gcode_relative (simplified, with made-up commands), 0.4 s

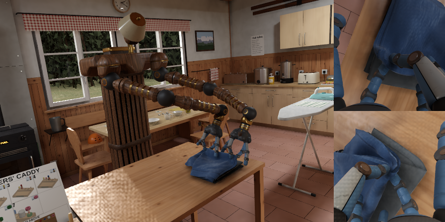R 614 90 882, -21 -43 -88, 38 80 -48, 2, tips 0 -12 177, 126 0 173, 1 10 176, -115 0 177. L 824 69 881, -19 -43 -88, -38 -79 47, 3, tips 0 12 178, 115 0 177, -1 -10 176, -116 0 177. Base. Camera 1536 -1174 1481, -69 69 -20, 72 69 -10

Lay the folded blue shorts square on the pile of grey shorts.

T1 G91 G1 X1.6 Y16.6 Z-9.1 A-1.9 B0.7 C0.2 S0.0
T2 G91 G1 X2.5 Y17.1 Z-9.2 A-2.1 B0.9 C0.0 S0.3
